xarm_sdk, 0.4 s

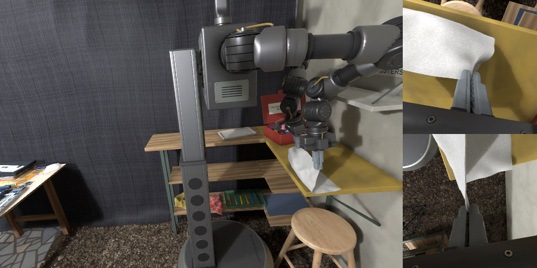R 355 -217 121, 5 -18 -98, 100 -3 5, 2. L 379 -14 115, 26 -1 -97, 3 100 0, 2. Base. Camera -76 -888 548, 1 93 -36, 100 -4 -8
right.set_servo_cartesian([354.9, -217.1, 121.2, 176.8, 10.1, 88.0])
right.set_gripper_position(15)
left.set_servo_cartesian([378.6, -13.7, 115.0, 180.0, 15.1, 178.1])
left.set_gripper_position(19)
base.move(0.0, 0.0, 0.0)

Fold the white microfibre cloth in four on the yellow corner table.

right.set_servo_cartesian([366.6, -216.2, 111.8, 174.5, 9.4, 89.0])
right.set_gripper_position(4)
left.set_servo_cartesian([386.9, -12.3, 106.8, 180.2, 13.5, 178.9])
left.set_gripper_position(13)
